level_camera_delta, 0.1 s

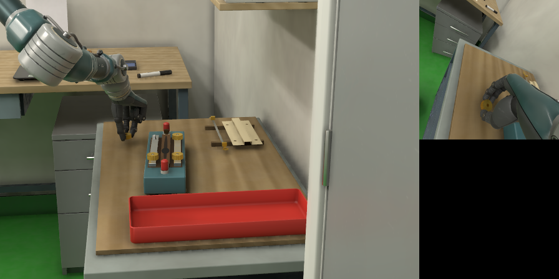R -219 582 1751, 2 100 -2, 32 1 95, 18, tips 15 28 124, 24 60 125, 6 61 125, -10 43 56, -22 42 51. Base. Camera 623, 0 32 95, 100 0 0

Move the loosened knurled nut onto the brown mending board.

R499512503500508499485t500508498i500497499m500494498r500500501l500500500 B500500500
